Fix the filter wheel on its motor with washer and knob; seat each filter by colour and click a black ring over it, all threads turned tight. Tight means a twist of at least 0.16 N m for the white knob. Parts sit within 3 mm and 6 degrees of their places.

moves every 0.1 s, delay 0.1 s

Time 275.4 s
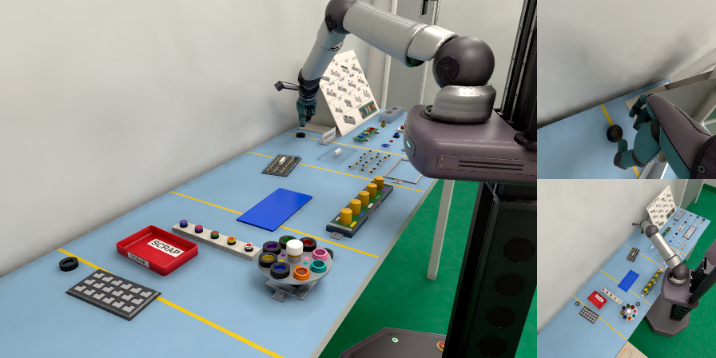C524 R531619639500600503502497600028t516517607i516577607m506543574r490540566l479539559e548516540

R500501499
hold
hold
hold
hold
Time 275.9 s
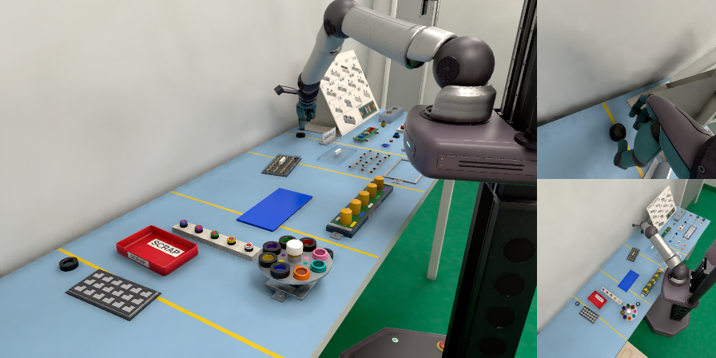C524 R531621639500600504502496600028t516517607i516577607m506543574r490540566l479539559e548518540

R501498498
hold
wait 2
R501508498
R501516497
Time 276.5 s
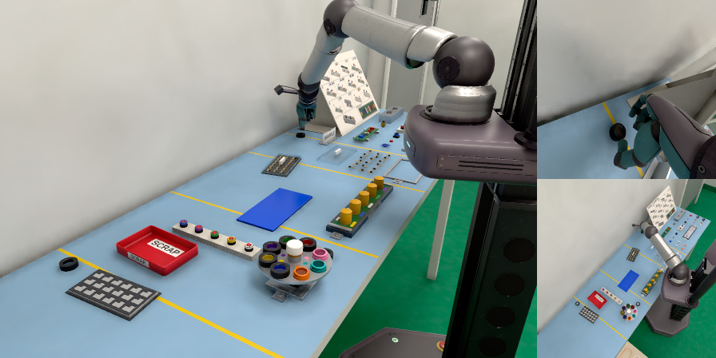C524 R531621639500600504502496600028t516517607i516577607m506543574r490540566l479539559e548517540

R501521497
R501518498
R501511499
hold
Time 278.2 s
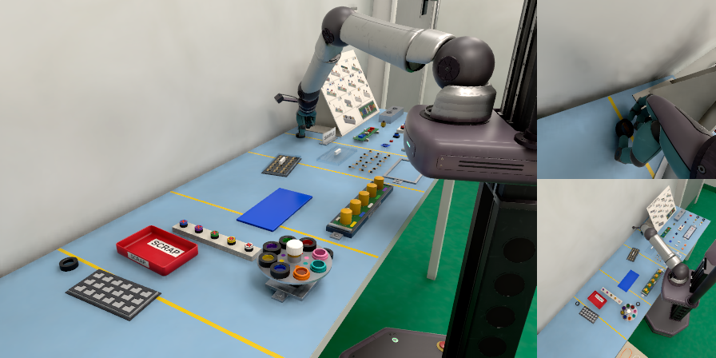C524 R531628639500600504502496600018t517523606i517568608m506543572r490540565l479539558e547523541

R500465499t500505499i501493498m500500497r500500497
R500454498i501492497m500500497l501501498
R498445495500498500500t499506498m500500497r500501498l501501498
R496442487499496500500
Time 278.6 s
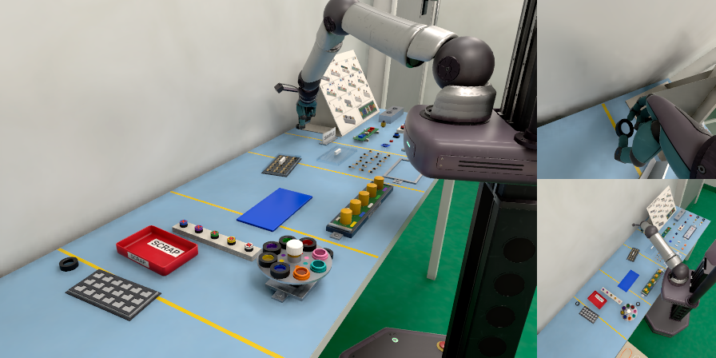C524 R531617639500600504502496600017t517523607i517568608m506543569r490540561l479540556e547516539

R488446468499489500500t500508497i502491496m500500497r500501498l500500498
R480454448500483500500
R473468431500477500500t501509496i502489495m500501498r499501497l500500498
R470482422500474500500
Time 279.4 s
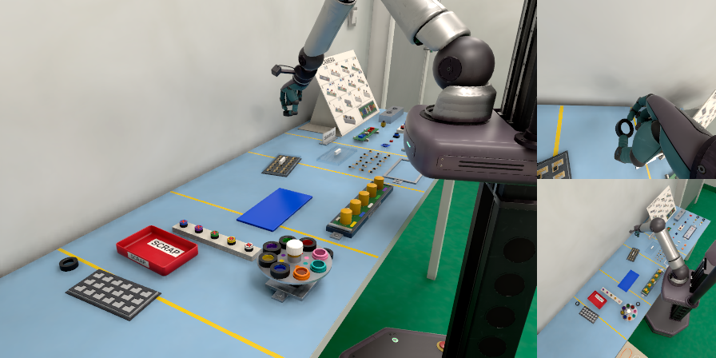C524 R516598602499600504459496591018t517524607i517568608m506545564r490542557l478541551e555482524

R477499414499470500500
R479499413499470501500
R481499413499470501500e515483489
R483499413499470501500e511486488
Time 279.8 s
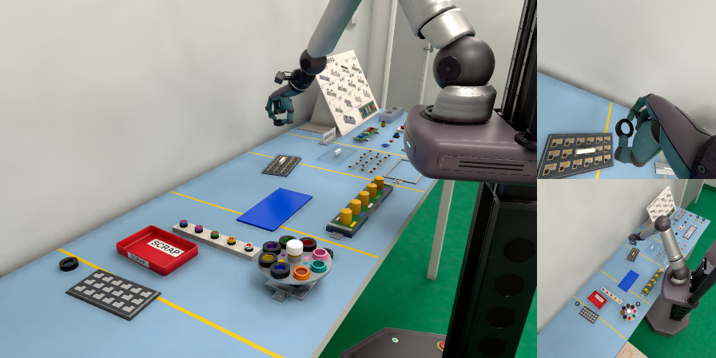C524 R508597573498600503431496572018t517524607i517568608m506545563r490543556l478541551e562473519

R485500412499470500500e508488488
R487500411499470500500e507490490
R490500411500470500500e505492490
R491500412500470500500e502493490
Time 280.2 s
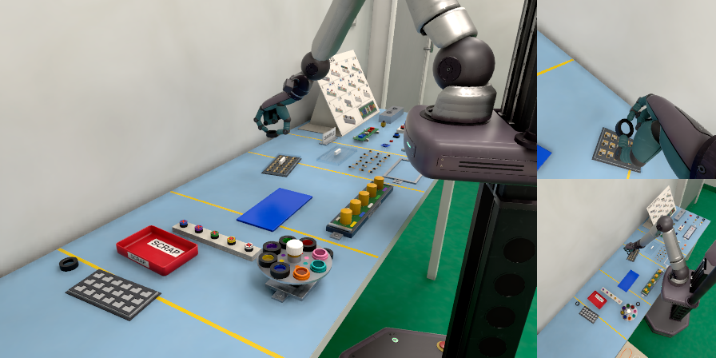C524 R502597544497600502411497545018t517524607i517568608m506545563r490543556l478541551e564469515

R494500412499470500500e499495489
R495499412499470500500e496495488
R498500411499470500500e493496487
R500500411499470500500e491498487
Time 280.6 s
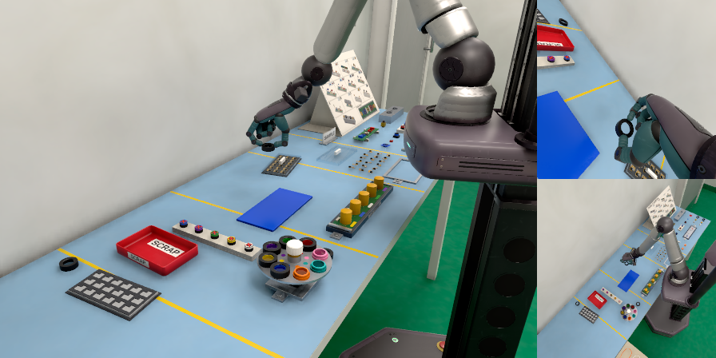C524 R499597515497600501401497512018t517524607i517568608m506545563r490543556l478541551e564466510

R502500411499470500500e489499485
R504499412499470500500e487500484
R507499412499471501500e485501482
R509500412500471501500
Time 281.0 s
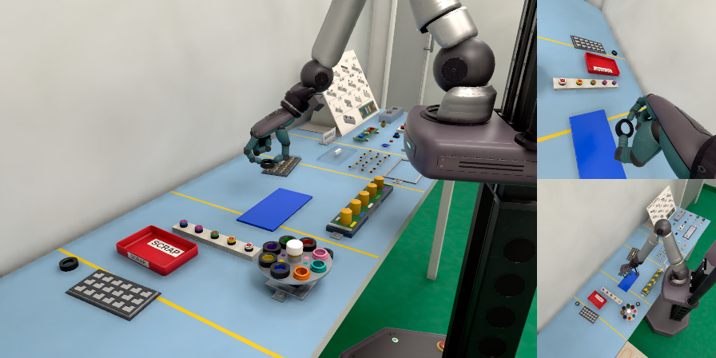C524 R499597486497600499403497477018t517524607i517568608m506545563r490543556l478541551e560465504

R511500412500471500500
R512500413500470500500
R514499413499470500500
R516499413499471500500
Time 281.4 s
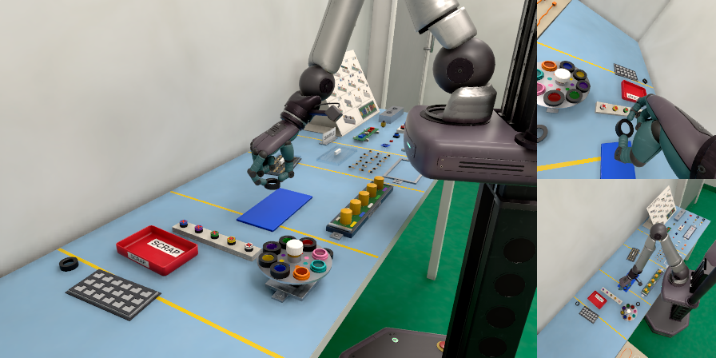C524 R502597457497600499416497447018t517524607i517568608m506545563r490543556l478541551e554466496

R518499414499471500500
R520500414499472500500
R522502415499472500500
R523506419500473500500
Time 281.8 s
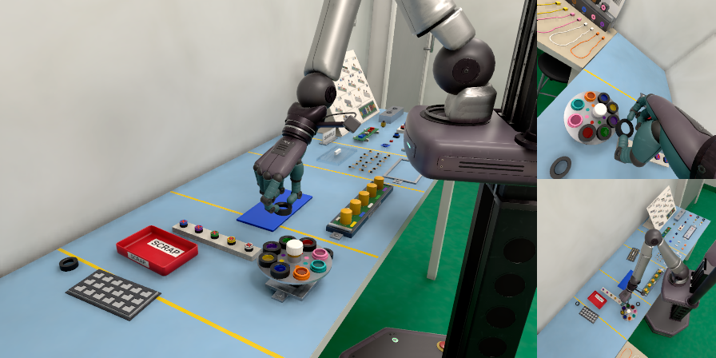C524 R507597428498600497438497422018t517524607i517568608m506545563r490543556l478541551e547468488

R520515432500477500500
R517523449500482500500
R510528470
R506527487
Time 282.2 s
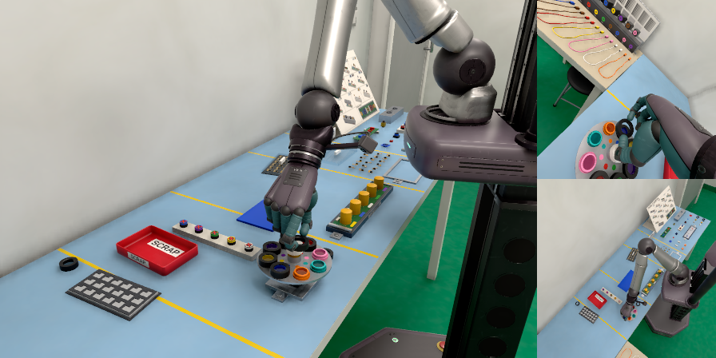C524 R512603406499600498459497409018t517524607i517568608m506545563r490543556l478541551e538474477

R502523496
R502517500
R501510501
hold
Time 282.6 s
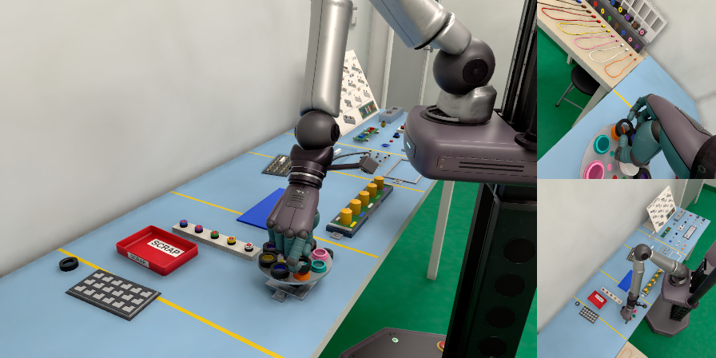C524 R513610404499600497461497408018t517524607i517568608m506545563r490543556l478541551e532480470

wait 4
R501500501
R501500502t499510496m500500499l500501500
hold
hold
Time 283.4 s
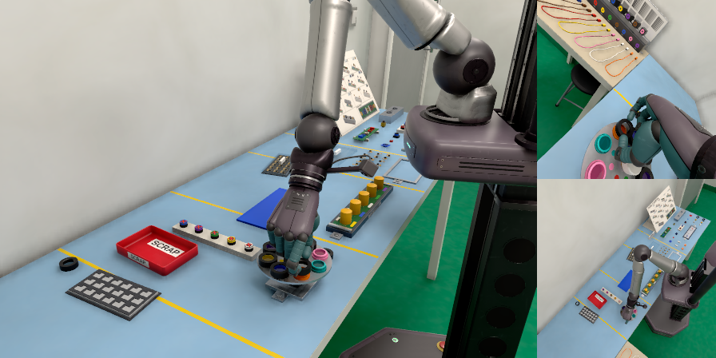C524 R513611404499600497461497408018t517524607i517568608m506545563r490543556l478541551e532481469

R501499501
hold
hold
R502500501498499497500t501517493i503482491m500500501r500500501
R502501502497499494500t503526487i505474484
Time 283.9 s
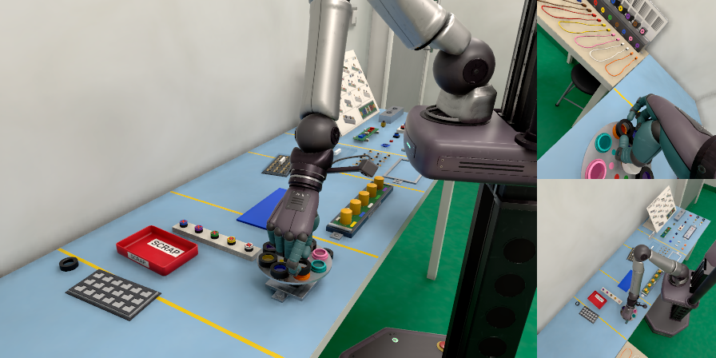C524 R513611404499600497461497408018t516524607i517568608m506545562r490543556l478542551e532481469

R501503502t503529485i506472482
R501505502t503530484r500500499
R502507501i505472482
R502508500m500500499
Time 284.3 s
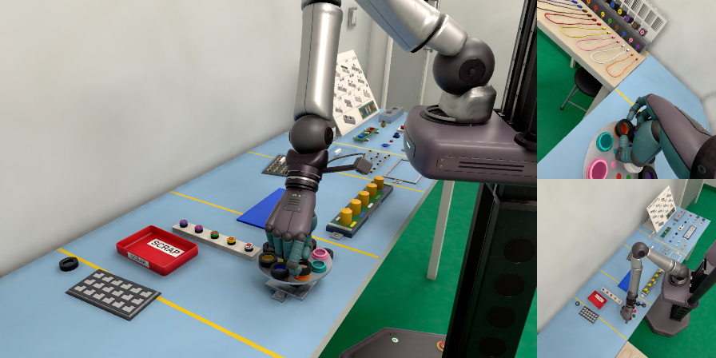C524 R513612405504600495462497408018t516524607i518568608m506545563r490543557l478542551e528485477

R501510501t504530483
R501513501
R500515501
R501517501
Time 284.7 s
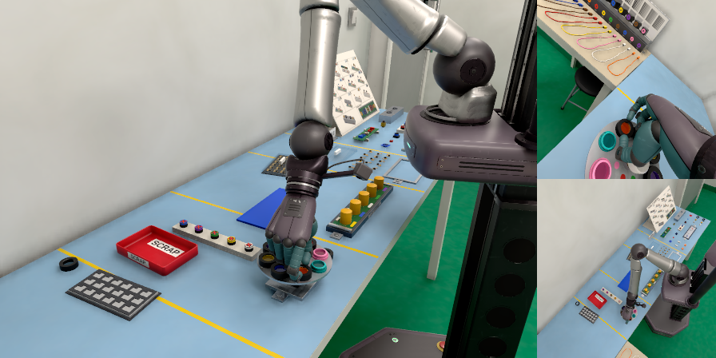C524 R514615405504600494462496408017t517524607i518569608m506545563r490543556l478542551e527487476

R501516500
R501514500t503528487
R501508499
R501501499501498499500
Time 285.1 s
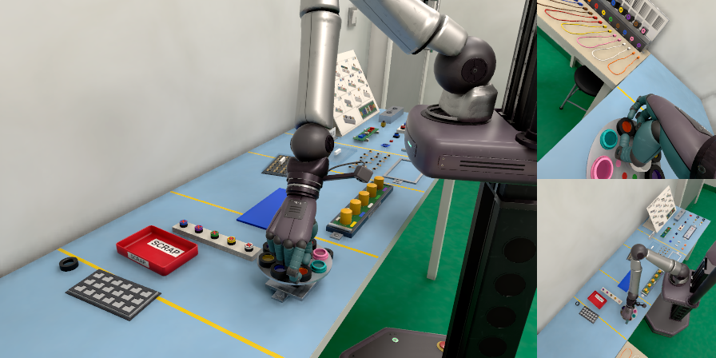C524 R514616405503600494462496408017t517525604i518571606m506545562r490543556l478542551e526488475

R501496499
R501494499
R501494499
R501495500t503529485i505470482
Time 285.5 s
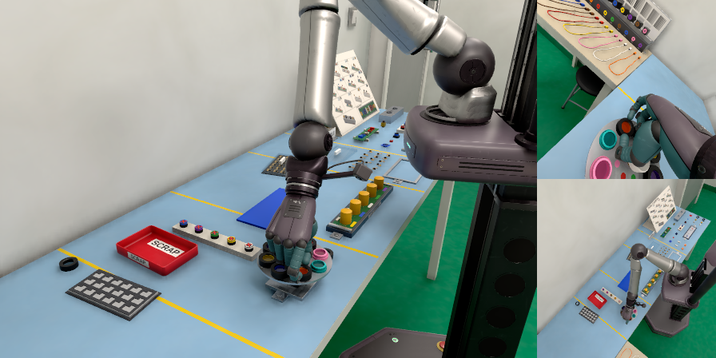C524 R514615405504600495463497407017t517525606i518570608m506545562r490543556l478542551e527488476

hold
hold
Rt503523489i504476487
Rt501508497i501491497
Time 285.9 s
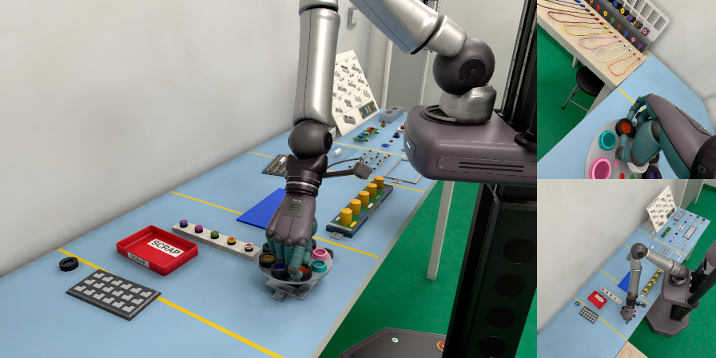C524 R514614405504600495463497407017t517525607i518569608m506545562r490543556l478542551e527487477

Rt500499500i500501500
Rt500497500i501504500
Rt499495499i500506499
Rt497491500i499508499m500499505r500500503l501498502
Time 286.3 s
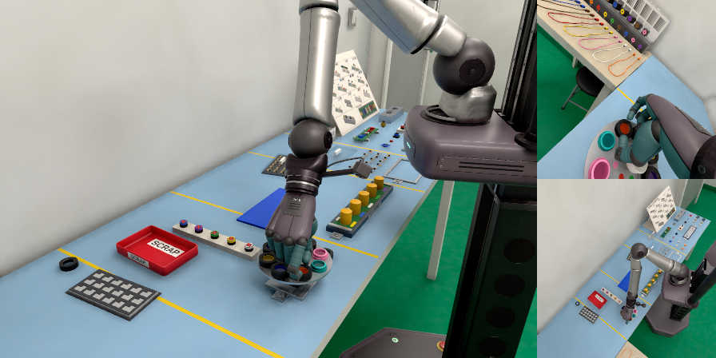C524 R514614405504600495463497407020t517523608i518571609m506545562r490543556l478542551e527487477

Rt497492499m500499506r500499504l500499502
Rm500501507r500498507l501498505
R501499501t499497499i499501500m500500506r500499504l500499504
R501494501t500499499m500500505r500500503l500499502
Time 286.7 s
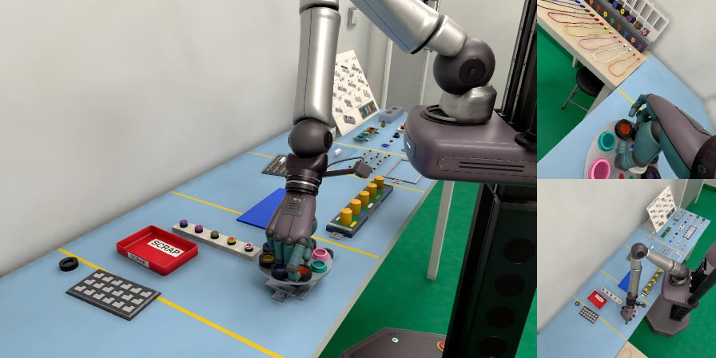C524 R514614405504600495463497407031t515515607i517577608m506544569r490541562l479540555e527487477

R501489501m500499504r500500502l500500502
R501481501t500500498
R501475502499502500500t501501499r500500502
R499470508500510500500t501501499r500500502l500500502
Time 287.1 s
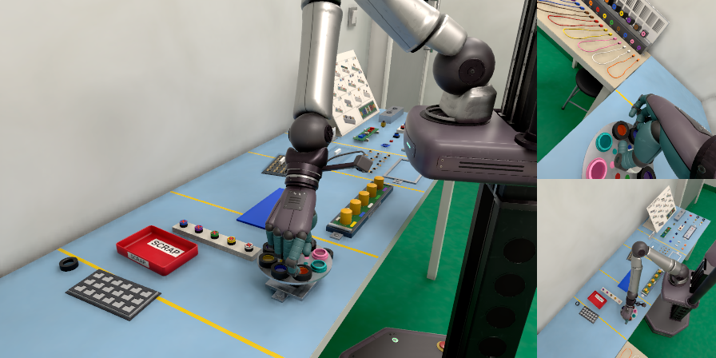C524 R514610405504600495463497407030t515515607i516577608m506543574r490541564l478540557e529485479

R497469515500521500500t501501500
R495473524501535500500r500499501
R494479530501545501500l501500501
R494485534501552502500
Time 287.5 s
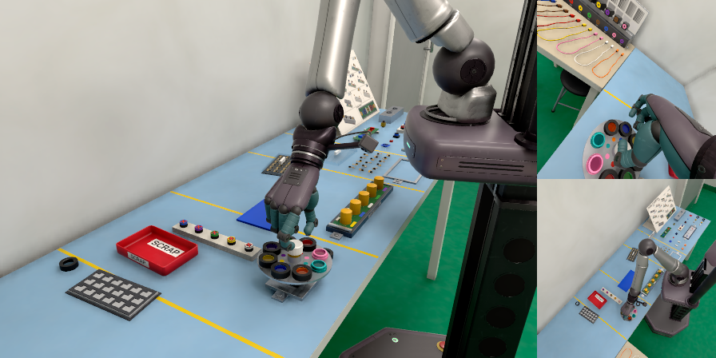C524 R513601410503600494441497419029t516517607i516577608m506543574r490540566l478539559e539473474

R495489536501554502500
R499492535501554502500
R503495534502552502500
R508497530502549501500
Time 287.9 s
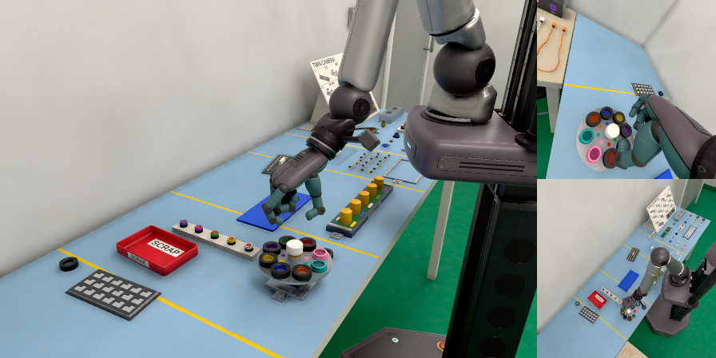C524 R511598420499600494406497467029t516517607i516577608m506543574r490540566l479539560e555463453

R512499527503547501500
R514500524502544500500
R517502522502542500500
R518504520502540500500e513506479
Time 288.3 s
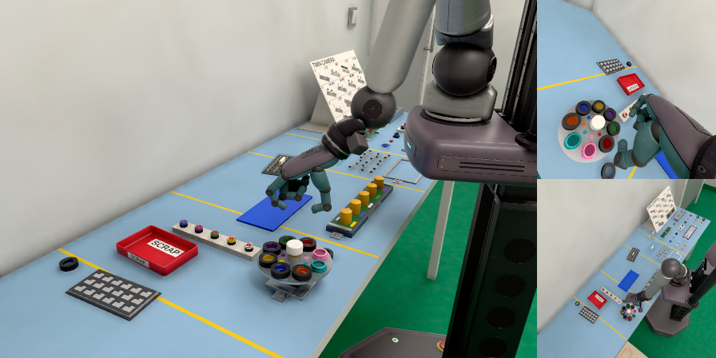C524 R514597429496600497402497519029t516517607i516577608m506543574r490540566l479539560e569463436

R523507520502542499500e498506490
R529512521502546498500e487509493
R533519519502544498500
R531528516502538498500
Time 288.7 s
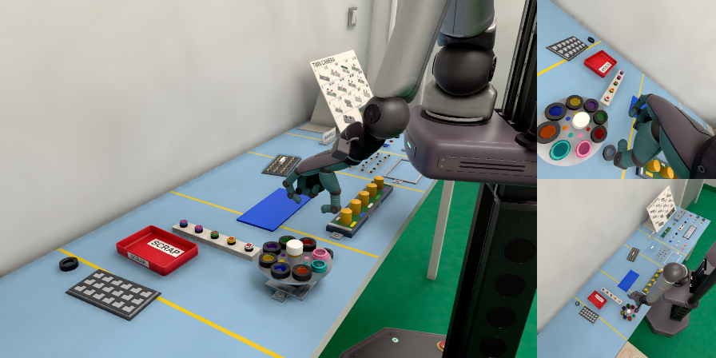C524 R522599436496600500423496563029t516517607i516577608m506543574r490540566l479539560e571464431

R524537510501526498500
R514544506501515499500
R506544503
R502540502e488537467
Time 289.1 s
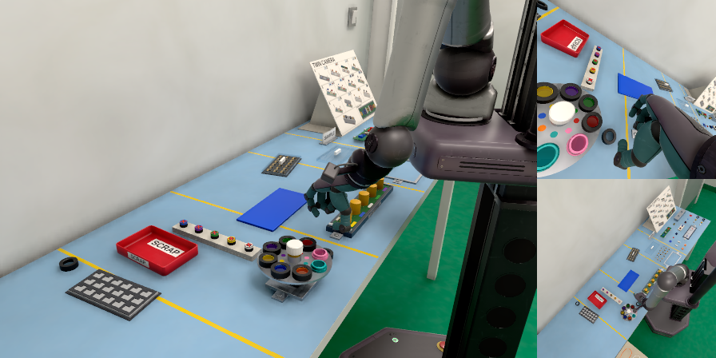C524 R529612439498600503444496583029t516517607i516577608m506543574r490540566l479539560e565473423

R501528502e494528476
R501516501
hold
hold
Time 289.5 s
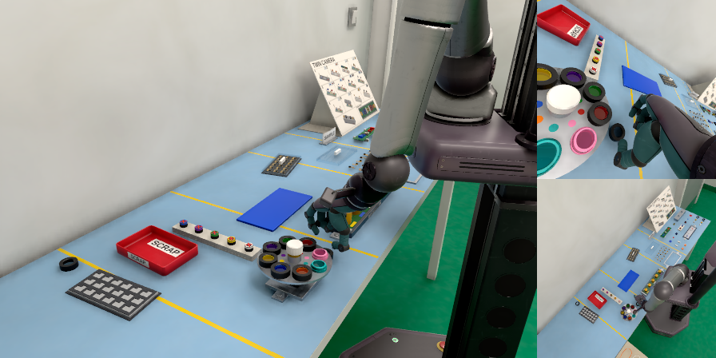C524 R529621439498600503445496583029t516517607i516577608m506543574r490540566l479539560e561483414

hold
R500509501
R500517501
R501522501
R501519500
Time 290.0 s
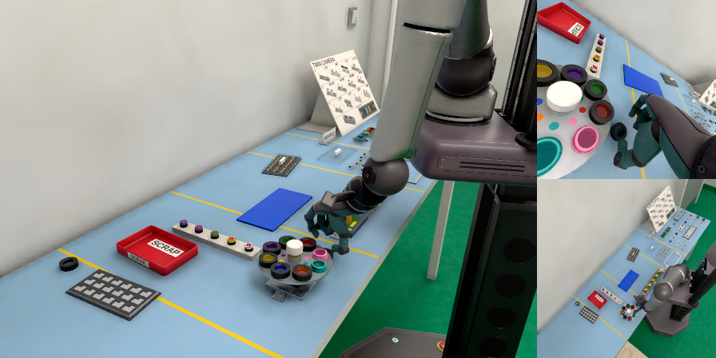C524 R529623439498600503445496583029t516517607i516577608m506543574r490540566l479539560e560486412

R501512501
hold
hold
hold
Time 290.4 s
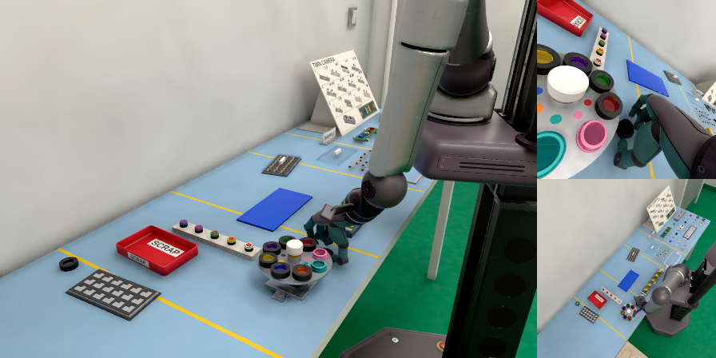C524 R529628439498600503445496583029t516517607i516577608m506543574r490540566l479539560e559491409

hold
Rt501506500i501495500
hold
Ri500495500
Ri500495500
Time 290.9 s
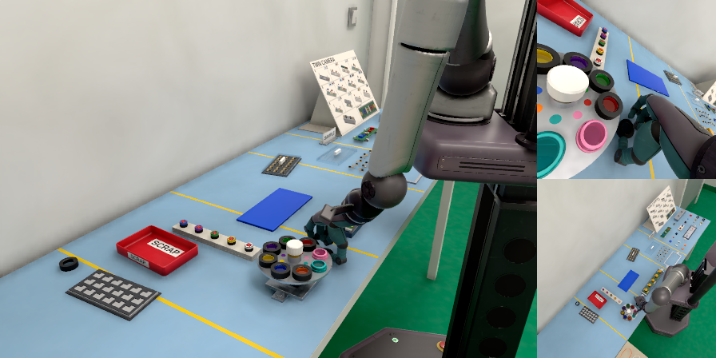C524 R529628439498600503445496583022t517522607i517573608m506543574r490540566l479539560e559491409

Ri501495500
Rt500499500i501495500
Rt499496500i501495500
Rt500501499i500499499
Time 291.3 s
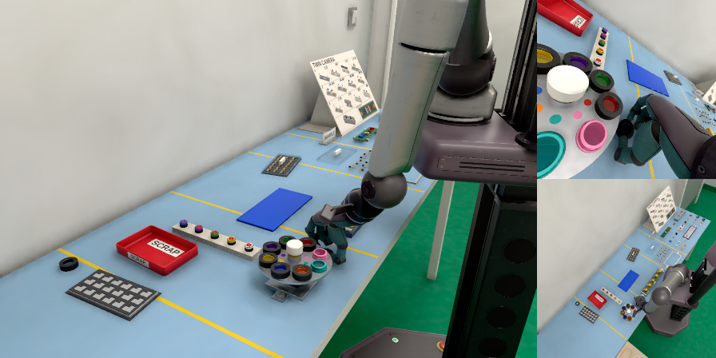C524 R529628439498600503445496583019t517522607i518568608m506543574r490540566l479539560e559491409

Rt500505498i500498498m500500498r500501498l500500498
Ri500499499m500500497r500500497
R501496500t500505499i500497499m500500497l500500497
R501489501i501495499m500500497r500500497
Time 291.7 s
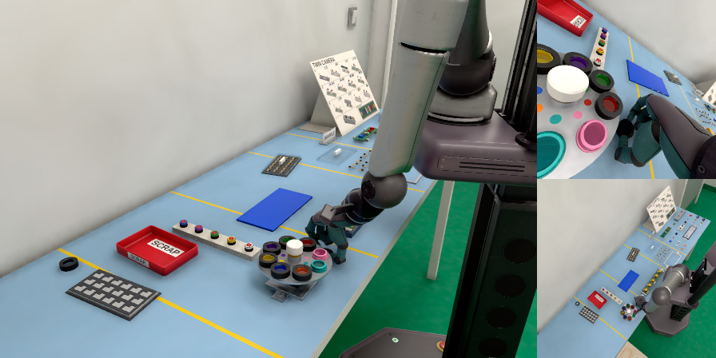C524 R529628439498600503445496583017t517523606i517568607m506543572r490540564l479539558e559491409

R501478501t500505499i501493498m500500497l500500498
R500467501t500506498m500500497r500500497l500500498e508467522
R501456501t500507498i501492497m500500497r500501498l500501498
R501446501
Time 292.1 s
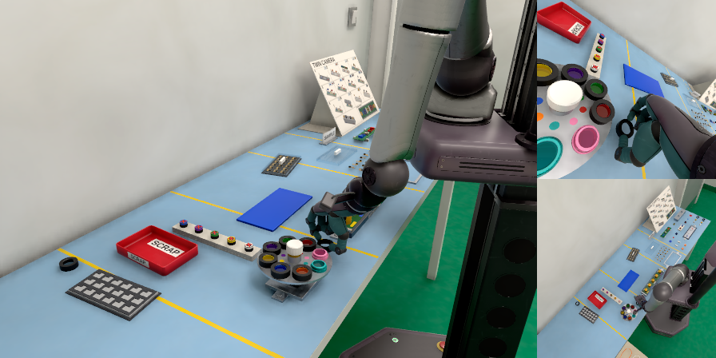C524 R529621439498600503445496583017t517524607i517568608m506544568r490540561l479540555e560485413

R495445500500494500500t501508497i502491496m500501498r499501498l500501498
R484452499500484500500
R471464497500471500500t501510496i502489496m500501498r500501498l500501498
R461475495500459500500e514482519
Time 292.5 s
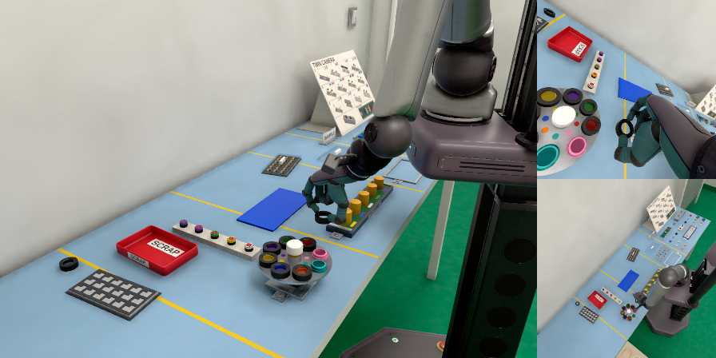C524 R526604438498600503437496577018t518524607i518568608m506544566r490541559l478541553e566470426

R460483493500453500500t500510496m500500497r500501498l500501498e512490509
R466490493500454500500e502494509
R474494493500457500500e485494524
R478496493500459500500e472494538
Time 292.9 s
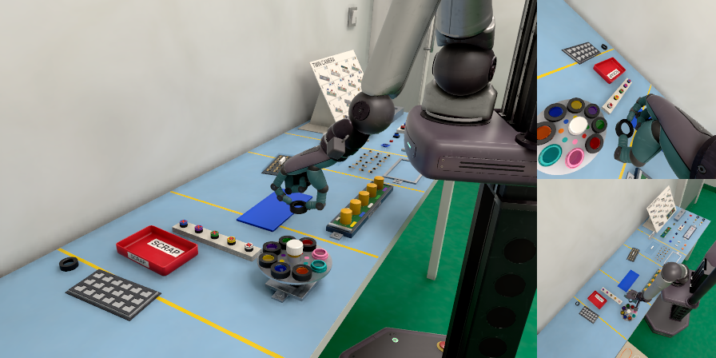C524 R513598436497600501407496537018t518524607i517568608m506545563r490542557l478542551e570465432

R481497492499459500500e466494548
R482497490499458500500e466497552
R486498487499456500500e466499558
R488498485499453500500i502489495r500501499e466503565
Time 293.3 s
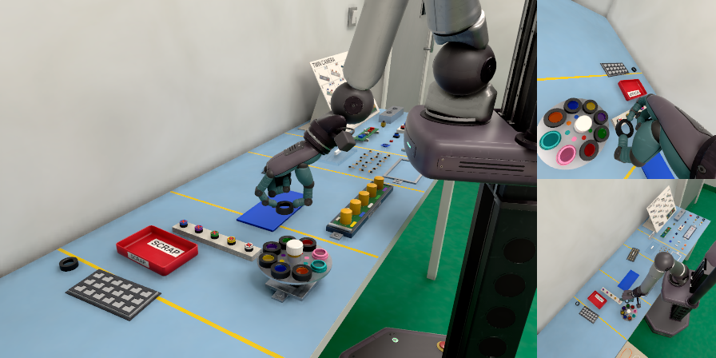C524 R506598434497600501400497491017t518524607i517568608m506545563r490542557l478542551e560463445

R493499484499450500500e466507572
R497499483498449500500
R503500482498450500500
R507501481498451500500
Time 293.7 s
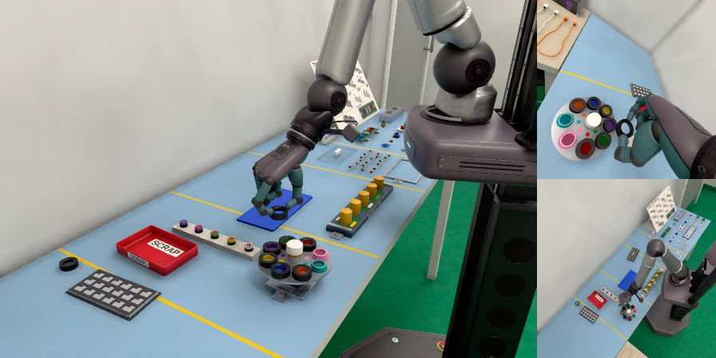C524 R504598428498600499421498439017t518524607i518568608m506545563r490543556l478542551e550464467

R511501481499452500500
R513501480499452501500e465583619
R516499479498451501500e468598604
R522499476497449501500e470603574
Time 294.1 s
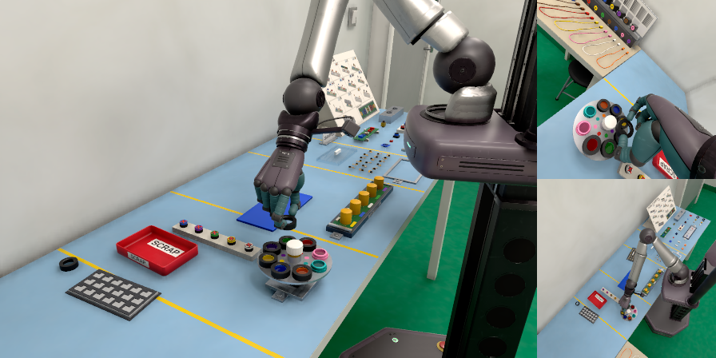C524 R508599421499600499465499407017t518524607i518568608m506545563r490543556l478542551e539479499

R530502473497447500500e470596539
R533509473498451500500e471580512
R532516477499458500500
R524521484500471500500
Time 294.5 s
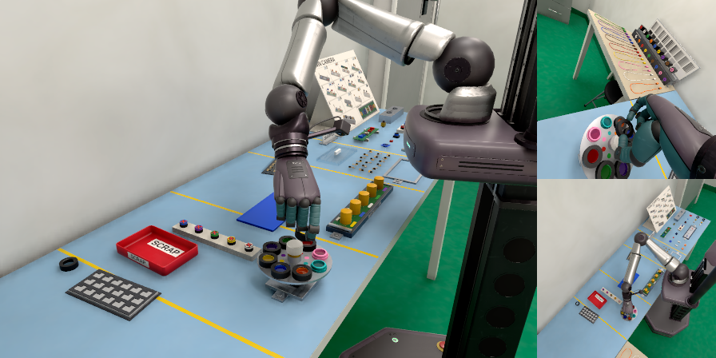C524 R517601413500600497521497402017t518524607i518568608m506545563r490543556l478542551e530509517

R515524491
R507523497
R503519500
R501513501
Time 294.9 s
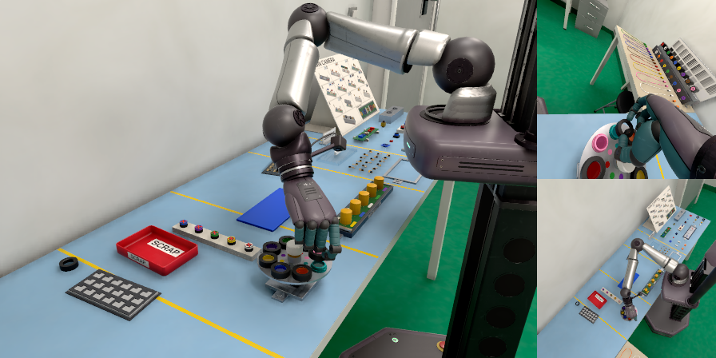C524 R521609409501600497539497408017t518524607i518568608m506545563r490543556l478542551e524521514

hold
hold
hold
hold
R501500501498500496500t500513495i502486493
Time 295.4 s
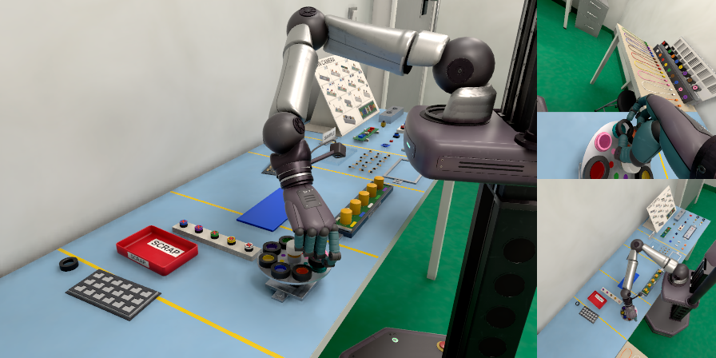C524 R521611409501600497539497408017t518524607i518568608m506545563r490543556l478542551e523523513

R502501502497500493500t501522490i504478487m500500501r500500501l501499501
R501503502498500493500t502529485i506473481
R501505502
R501507501t502531484i506472481r500500499
